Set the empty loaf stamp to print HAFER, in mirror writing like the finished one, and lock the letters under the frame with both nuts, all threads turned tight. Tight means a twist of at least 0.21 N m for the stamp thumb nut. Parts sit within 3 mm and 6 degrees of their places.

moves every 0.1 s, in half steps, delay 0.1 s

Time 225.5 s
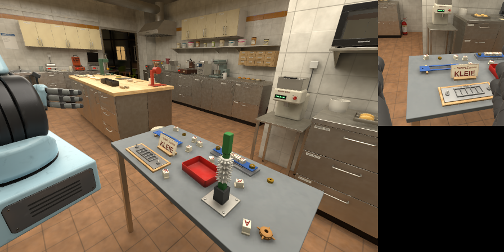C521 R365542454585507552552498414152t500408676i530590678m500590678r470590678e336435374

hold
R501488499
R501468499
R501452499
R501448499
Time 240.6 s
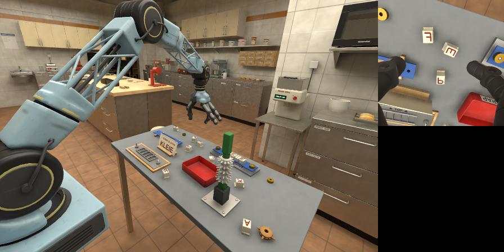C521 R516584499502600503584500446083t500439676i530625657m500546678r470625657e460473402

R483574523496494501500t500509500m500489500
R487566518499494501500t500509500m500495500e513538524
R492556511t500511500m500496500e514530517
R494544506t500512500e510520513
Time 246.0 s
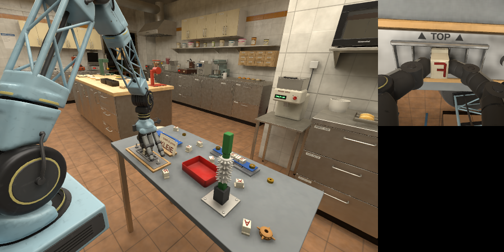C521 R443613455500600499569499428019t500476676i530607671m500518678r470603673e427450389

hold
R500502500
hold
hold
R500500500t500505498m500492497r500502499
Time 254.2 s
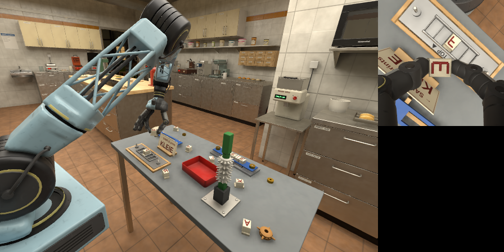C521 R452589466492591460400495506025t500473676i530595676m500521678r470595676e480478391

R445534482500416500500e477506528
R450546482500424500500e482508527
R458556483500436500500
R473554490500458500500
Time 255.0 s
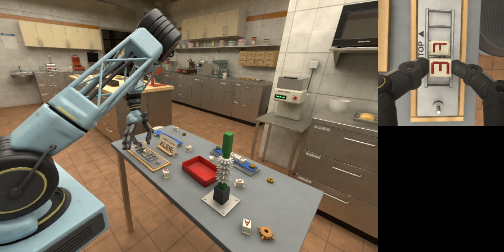C521 R438606461525591466426495432025t500473676i530595676m500521678r470595676e475482401

hold
R500510500
R499518499499500499500
R497526500
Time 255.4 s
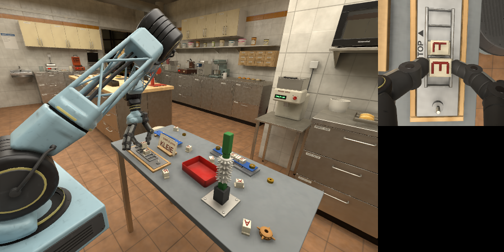C521 R438607461524591467426495433025t500473676i530595676m500521678r470595676e475483402

R497528500
R500526500
R501520499
R500514500
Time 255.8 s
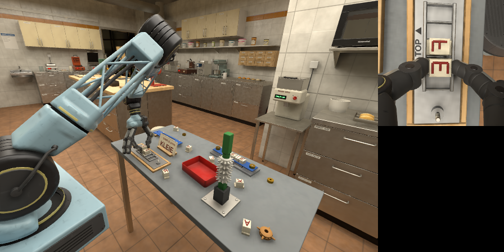C521 R437612461525591466426495433025t500473676i530595676m500521678r470595676e475485404

R500510500e508510503
hold
hold
hold
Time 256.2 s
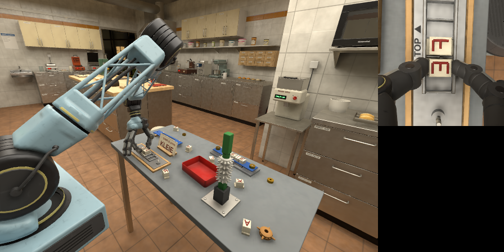C521 R438614461525591466426495433025t500473676i530595676m500521678r470595676e476487405

Rt500507498m500489497
R500502500t500502499m500496499
Rt500499500m500501500
R500498500
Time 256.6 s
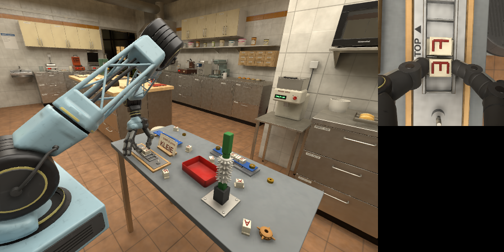C521 R437614461525591466426495433025t500473676i530595676m500522678r470595676e476487405

R500496500t500499500m500501500
R500492500t500499500
R500486500t500497500m500503500
R500478500t500492500i500510495m500509500r500510495
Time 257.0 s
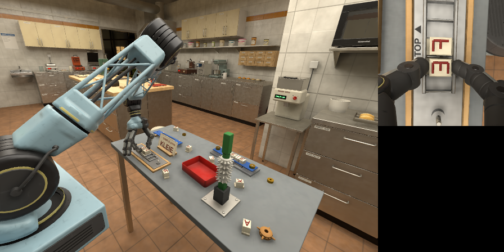C521 R437614461525591466426495433029t500471676i530595676m500524678r470595676e476487405

R499466501t500490500i500517491m500512500r500517491
R499454510501504501500t500492500i500521487r500517490
R497444542503512503500t500496500i500518487r500516489
R494440576507522504500t500499500r500514489
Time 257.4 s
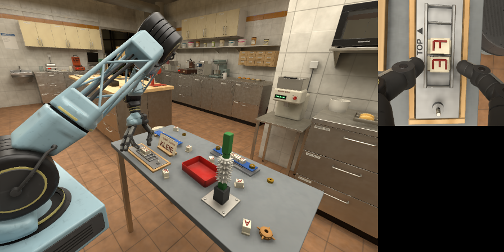C521 R437605462523591467425495434049t500463676i530614666m500535678r470611668e474483402

R494460607510532507500i500509492r500511491e490526530
R500482622513538507500i500509492r500507494e493546544
R514500627514540506500i500507494e494556548
R525502627516542504500r500502499e493552544
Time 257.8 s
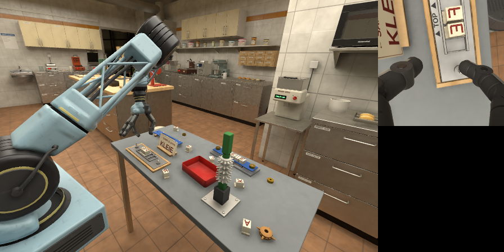C521 R436598481513594468414495450050t500462676i530619662m500536678r470623658e472487407

R540502622517542503500i500505496e494550540
R550502620518544501500i500502498e493548535
R555502617520544500500e492548534
R562502613518544499500e489550534
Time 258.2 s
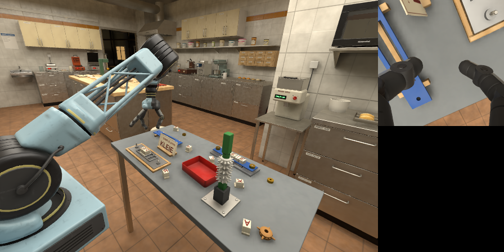C521 R443598507502597476403496477050t500462676i530624657m500536678r470625657e471498416

R569502609520542497500e487550535
R575504603518542496500e482552535
R585502596520542494500e483554534
R593504585518540493500e486558534
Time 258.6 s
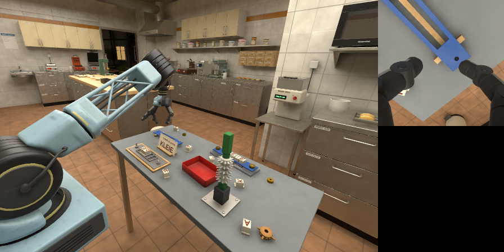C521 R456598530497599487400498508050t500462676i530624657m500536678r470625657e467510425

R593512571516536493500
R582524557513530493500
R555532535508518494500
R530532518504508496500
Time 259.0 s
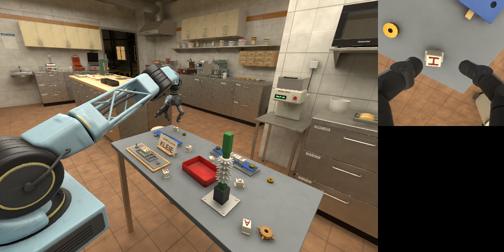C521 R474600545498600498406499533050t500462676i530625657m500536678r470625657e463523432

R510520507503504497500
R503510503
hold
hold
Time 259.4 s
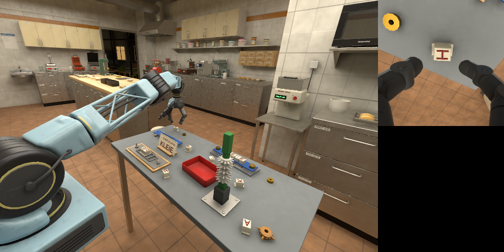C521 R478605548500600500407500538050t500462676i530625657m500536678r470625657e462527433

R497522500t500502500m500498500
R496542501501498499500t500505500m500494500
R496554501
R497546500t500505500m500494500
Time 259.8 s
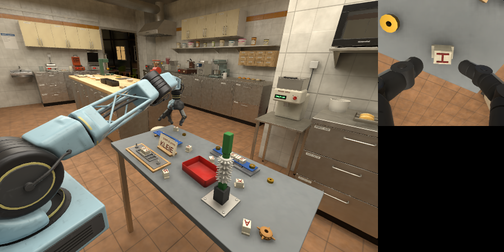C521 R478609548500600500407500537047t500463676i530625657m500534678r470625657e463528433

R497534500t500505500m500494500
R500524500t500505500m500494500
R500512500t500505500m500494500
Rt500505500m500494500
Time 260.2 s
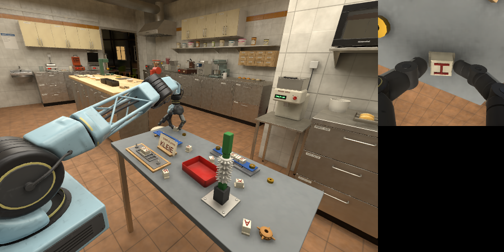C521 R477617548500600500407500537034t500469676i530625657m500527678r470625657e464531434

Rt500505500m500494500
Rt500501500m500499500
Rt500503499i500498501m500494498r500499501
Rt500507497i500493505m500488495r500495504
R499496499t500509497i500493506m500484494r500491507
R499482493t500509497i500492506r500492507
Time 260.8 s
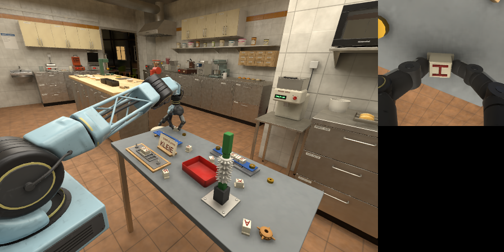C521 R477617548500600500407500537026t500473676i530622659m500522678r470623658e464531434

R499468484500496500500t500509497i500492506r500492506
R496458462500488500500i500492506r500492506
R492458441499480501500i500492505r500492505e552422445
R489458424499476501500i500492505r500492505e559414432
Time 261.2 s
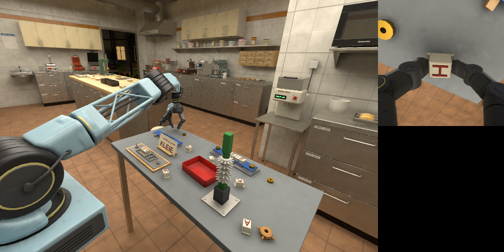C521 R477612544501600500406500533025t500474675i530612666m500522678r470613667e467524430

R484464414499472501500i500492505r500492505e558416425
R482466405499470501500i500492505r500492505
R482462397500468503500i500492504r500493504
R479456391500468503500i500493504r500496502
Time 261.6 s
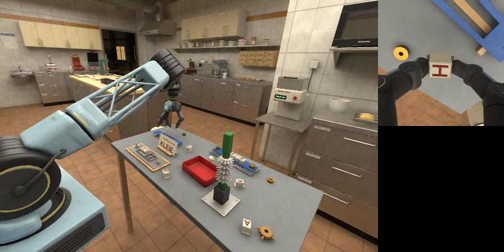C521 R474605527501600501401501514025t500474675i530603672m500522678r470603673e479506415

R476450388501468501500
R473446388500468500500i500496502r500498500e527420405
R470448388499466501500
R470456388499466504500i500499500r500497501
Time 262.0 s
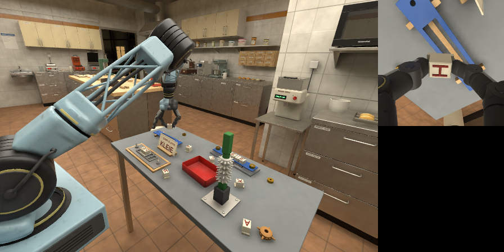C521 R469595505501600503400501491025t500474675i530596676m500522678r470599675e485487395

R467472385497466503500i500499500r500497501
R467490383499464501500e516454414
R467512383496460501500
R470526385496460501500
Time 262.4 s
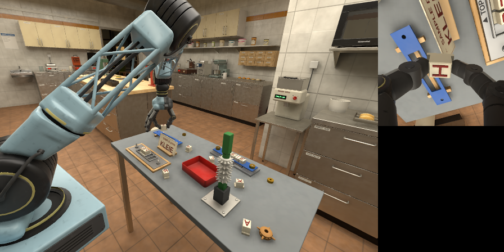C521 R461589478500600503407501464025t500474675i530594676m500522678r470595676e489472372

R469538390496462501500e489460446
R470544394496464499500e459444459
R475544404496466499500e443442475
R479544419497472500500e455458483
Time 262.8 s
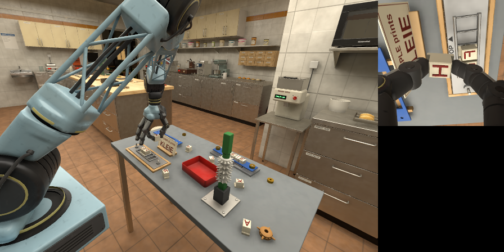C521 R456596458501600501418501442025t500474675i530594677m500522678r470595676e485465364

R486538443497480500500e480482494
R492530466497490500500e499500501
R496518487499496501500e504506504
R499506496499498501500
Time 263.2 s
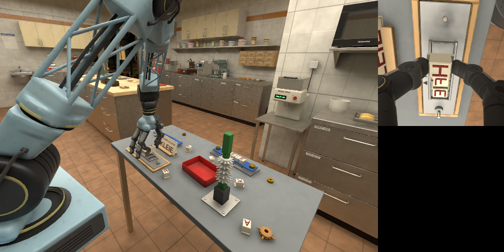C521 R453604445501600500428501431025t500474675i530594677m500522678r470595676e479459362

hold
hold
R500512500
R500524500499502499500
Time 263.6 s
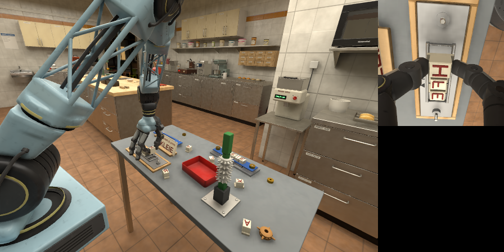C521 R453605445501600499429500430025t500474675i530594677m500522678r470595676e480460362

R500532500
R500530500
R500526500
R500520500
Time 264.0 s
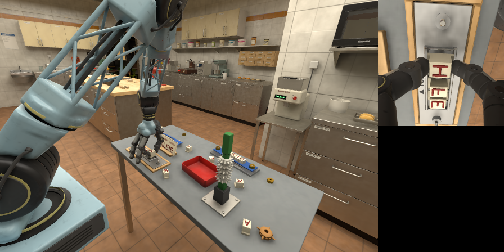C521 R452611445501600499428500430025t500474675i530594677m500522678r470595676e481462366

R500514500
R500508500
R500504500
hold
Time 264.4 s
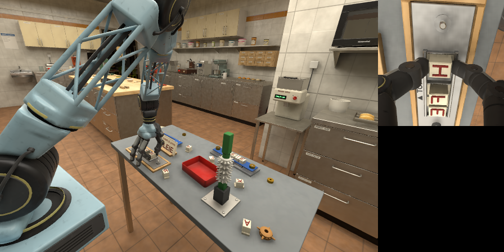C521 R453614445501600499428500430025t500474675i530594677m500522678r470595676e481464368

hold
Rt500507498m500489496
R500502500t500502499m500496499
Rt500499500m500501500
R500500500
R500496500t500499500m500501500
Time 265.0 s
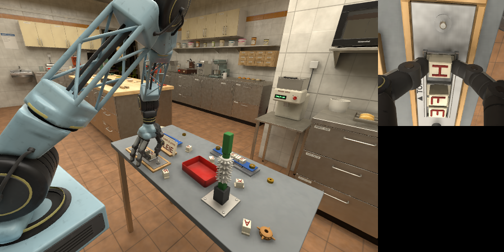C521 R452614445501600499428500430026t500472675i530594677m500522678r470595676e481464369

R500494500m500501500
R500486500t500497500m500503500
R501480499t500493500i500510495m500509500r500510495
R510472493500506500500t500489500i500519489m500512500r500516491
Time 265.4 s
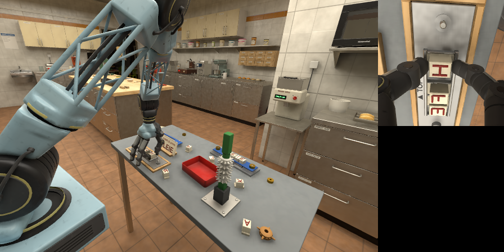C521 R452613445501600499428500431030t500471676i530594677m500524678r470595676e481463368

R521466484499514499500t500492500i500520489r500517491
R545460469497528500500t500496500i500519487m500505500r500515490e475464455
R566458453496542499500i500513490r500512491e446444452
R586460442496554499500i500509493r500511491e421434458
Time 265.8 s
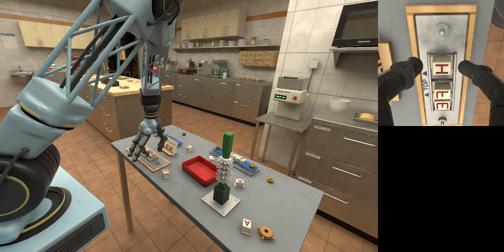C521 R457606442502600498421500438050t500462676i530615665m500535678r470612666e478458361

R590462438496558499500i500506496r500507495e418442466
R596464438494560500500r500504497e438458469
R599466438494560500500r500503498e452470477
R602466441494560500500e465478482
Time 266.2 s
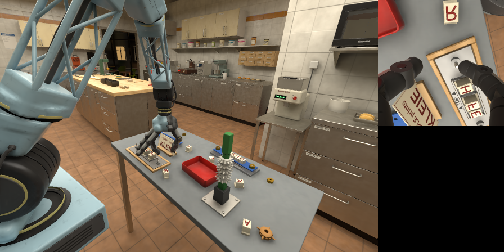C521 R478598427499600494402498480050t500462676i530624658m500535678r470623658e461445352

R602464443494560500500i500501499r500501499e473484487
R602464446494558500500
R600466450494556500500e499498490
R600466453496556501500i500502498e503500497
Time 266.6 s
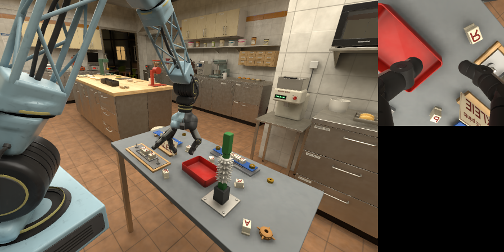C521 R497591417496600492402497518050t500462676i530623659m500535678r470624657e458443349

R602464458497556500500
R603464459497556500500e516506499
R605464460497556500500e521512499
R605464460499556501500i500503497e523512503
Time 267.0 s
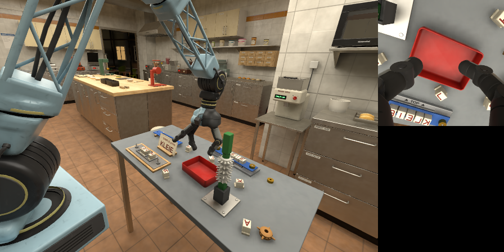C521 R518584408492599493417497555050t500462676i530623659m500535678r470624657e460444348

R603464453499558501500
R599466443500560500500e520508497
R590470432500564497500e513506496
R575474419501564496500e500500494
